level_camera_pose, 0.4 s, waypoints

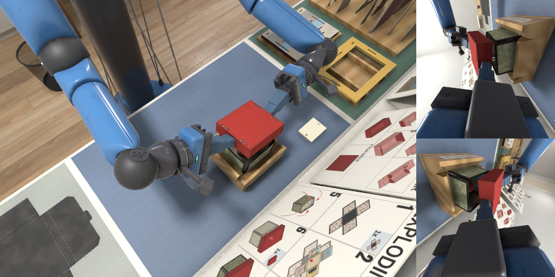R 38 539 263, 75 47 46, 16 -81 56, 0. L 147 562 356, -67 17 -72, 37 92 -13, 0. Base. Camera 694, -1 89 45, 100 1 0
R509635316575547546516419556000 L537641339433517428537592487000 B500500500

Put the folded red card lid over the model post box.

R510639317575546547515419557000 L536644339433517427537592487000
